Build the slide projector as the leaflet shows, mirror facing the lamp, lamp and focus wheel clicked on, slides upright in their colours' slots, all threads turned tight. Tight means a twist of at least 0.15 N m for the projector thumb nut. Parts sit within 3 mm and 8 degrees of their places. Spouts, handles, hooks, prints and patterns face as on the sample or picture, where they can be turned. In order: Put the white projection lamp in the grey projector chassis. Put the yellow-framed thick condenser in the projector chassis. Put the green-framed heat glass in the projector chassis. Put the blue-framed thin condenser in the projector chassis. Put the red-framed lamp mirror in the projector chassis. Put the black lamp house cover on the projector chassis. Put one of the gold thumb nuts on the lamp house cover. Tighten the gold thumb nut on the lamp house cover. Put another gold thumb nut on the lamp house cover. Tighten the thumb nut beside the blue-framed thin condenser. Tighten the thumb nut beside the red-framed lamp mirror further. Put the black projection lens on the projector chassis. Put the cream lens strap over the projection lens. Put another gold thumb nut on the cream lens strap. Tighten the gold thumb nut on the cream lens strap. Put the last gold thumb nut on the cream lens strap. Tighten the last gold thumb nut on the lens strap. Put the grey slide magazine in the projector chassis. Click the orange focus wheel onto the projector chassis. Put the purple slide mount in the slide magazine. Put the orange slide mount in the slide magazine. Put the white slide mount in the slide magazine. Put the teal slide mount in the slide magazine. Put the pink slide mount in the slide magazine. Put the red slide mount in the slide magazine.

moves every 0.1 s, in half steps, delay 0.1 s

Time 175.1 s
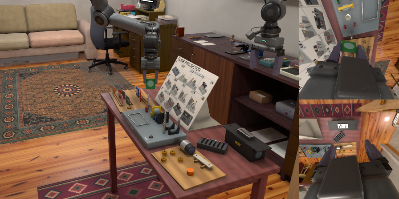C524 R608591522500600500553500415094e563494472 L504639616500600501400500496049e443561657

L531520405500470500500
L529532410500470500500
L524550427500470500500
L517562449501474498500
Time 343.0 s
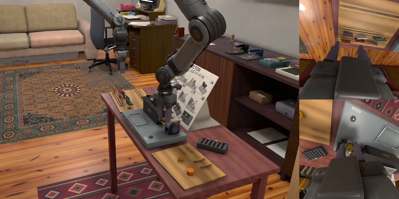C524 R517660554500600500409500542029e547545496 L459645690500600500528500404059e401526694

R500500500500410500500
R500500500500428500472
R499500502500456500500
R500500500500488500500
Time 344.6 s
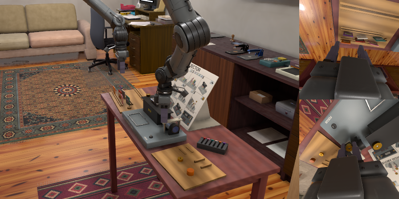C524 R517660554500600500530500595022e529551485 L458645690500600500528500404059e401526694

R501500498499604502500
R501500498499606502500
R501500498500606500500
R501500498500604500500
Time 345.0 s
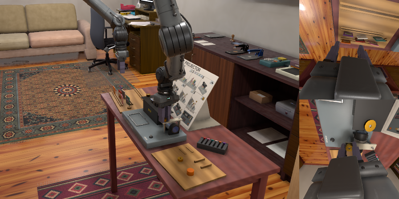C524 R517660554500600500590500544022e516554481 L458645690500600500528500404059e401526694

R501500498499604502500
R501500498499604502500
R501500498499604502500
R501500498499606502500
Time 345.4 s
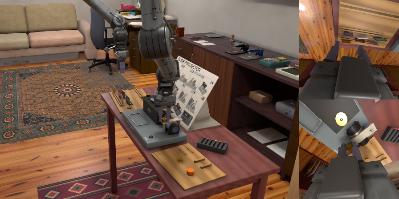C524 R517660554500600500594500466022e499556481 L458645690500600500528500404059e401526694

R498500499499606502500
R498500499499604502500
R498500499499604502500
R498500499499604502500
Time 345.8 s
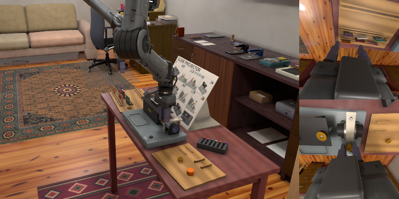C524 R517660554500600500550500413022e485557484 L459645690500600500528500404059e401526694

R498500499499604502500
R500500500499606502500
R500500500500606500500
R500500500500602500500
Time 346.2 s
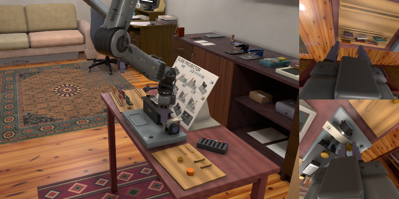C524 R517660554500600500471500404022e469558494 L458645690500600500528500404059e401526694

R500500500500588500500
R498500499500570500500
R498500499500540500500e483498525
hold
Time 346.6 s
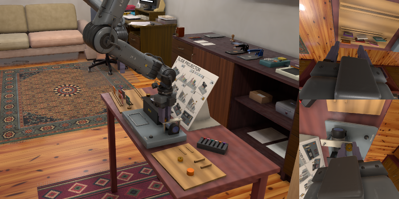C524 R517660554500600501420500439022e457556508 L459645690500600500528500404059e401526694

hold
hold
R500500500500500500510
R500500500500498500506
R500500500500472500500
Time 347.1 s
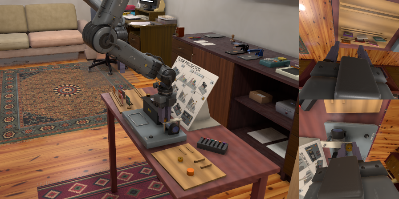C524 R517660554500600501419500441022e457556508 L459645690500600500528500404059e401526694

R500500500500440500500
R502500501502416501500
R501498503502400501500
R499498502500394500500e568502435
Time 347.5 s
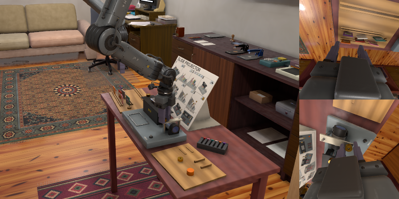C524 R517660554499600501456500410028e465557497 L459645690500600500528500404059e401526694

R499500502500394500500
R502500501502394501500
R501500503502394501500
R499500502502396501500
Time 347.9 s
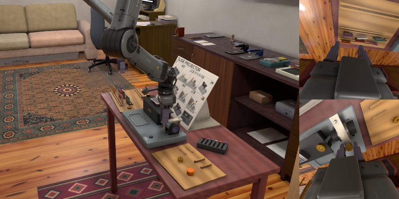C524 R517660554500600500535500406028e481557486 L459645690500600500528500404059e401526694

R500500500500396500500
R500500500500396500500
R500500500500396500500
R500500500502396501500
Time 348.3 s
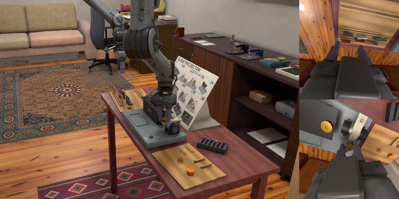C524 R517660554500600500592500461028e499556481 L459645690500600500528500404059e401526694

R500500500501396503500
R500500500499396502500
R499500502500394500500
R499500502500396500500
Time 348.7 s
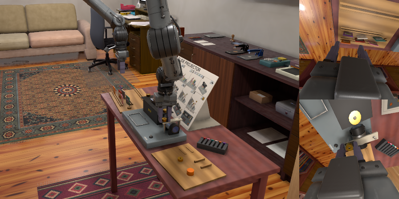C524 R517660554500600500592500539028e516554481 L459645690500600500528500404059e401526694

R502500501500396500500
R500500500502396501500
R501500498500396500500
R500500500500394500500
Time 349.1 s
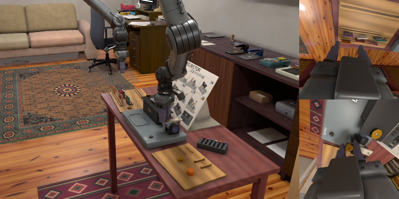C524 R517660554500600500545500589028e527551484 L459645690500600500528500404059e401526694

R499500502500394500500
R499500502500396500500
R500500500500396500500
R500500500500394500500
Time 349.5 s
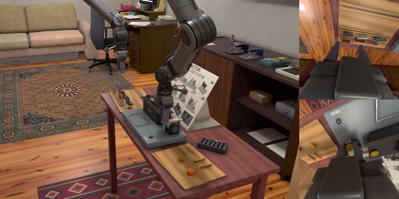C524 R517660554501600500467500594028e538548489 L459645690500600500528500404059e401526694

R500500500500396500500
R499500502501396503500
R499500502500398500500
R500500500500410500500
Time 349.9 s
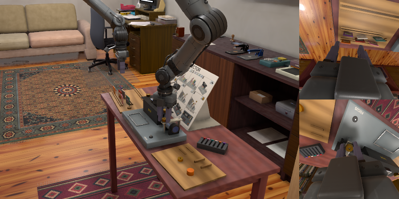C524 R517660554500600501405500532028e549544498 L459645690500600500528500404059e401526694

R498500499500428500472
R500500500500458500500
hold
R500500500500524500500
